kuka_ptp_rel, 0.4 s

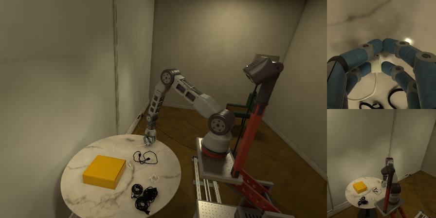R joints 31 60 105 0 16 165, 682 -271 28, 0 0 -100, -96 28 0, 0, tips 18 -5 145, 18 8 146, -18 6 147, -18 -22 147. Torso joints 504. Base. Camera 499 826 835, 8 -92 -39, -99 -13 9

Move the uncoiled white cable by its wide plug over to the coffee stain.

PTP_REL {A1 -0.01, A2 2.68, A3 -1.46, A4 -0.03, A5 -1.18, A6 0.03}
